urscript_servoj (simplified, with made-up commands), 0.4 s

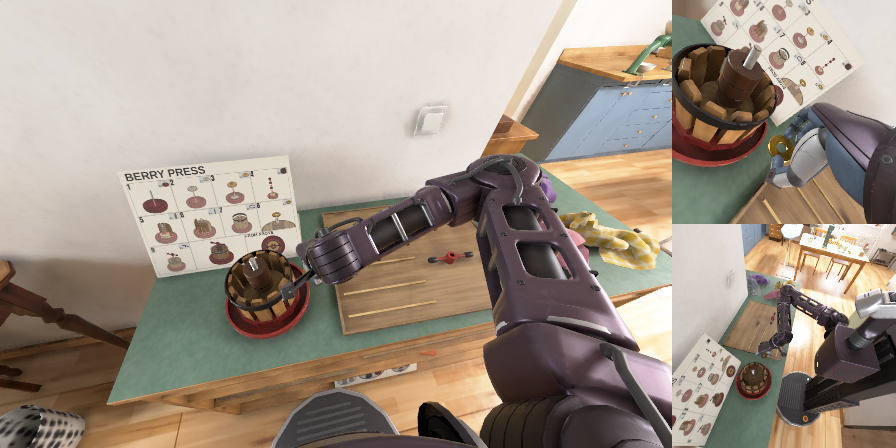R joints 91 32 -105 136 42 -80 94, 397 -9 944, 0 0 -100, 95 31 0, 17, tips 14 18 91, 14 59 92, 5 37 56, -8 34 50, -18 34 45. Torso joints 665. Base. Camera 129 -17 1385, 67 -13 -74, -19 -98 0
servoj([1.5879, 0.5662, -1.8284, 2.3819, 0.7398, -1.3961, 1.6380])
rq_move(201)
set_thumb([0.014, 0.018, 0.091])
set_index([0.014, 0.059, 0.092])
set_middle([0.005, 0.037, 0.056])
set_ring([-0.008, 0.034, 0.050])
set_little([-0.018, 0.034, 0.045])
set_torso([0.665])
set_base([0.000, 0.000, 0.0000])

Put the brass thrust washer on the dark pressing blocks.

servoj([1.9173, 0.3147, -1.8994, 2.2324, 1.0270, -1.2566, 1.7660])
rq_move(248)
set_thumb([0.014, 0.020, 0.090])
set_index([0.015, 0.055, 0.091])
set_middle([0.005, 0.037, 0.055])
set_torso([0.664])
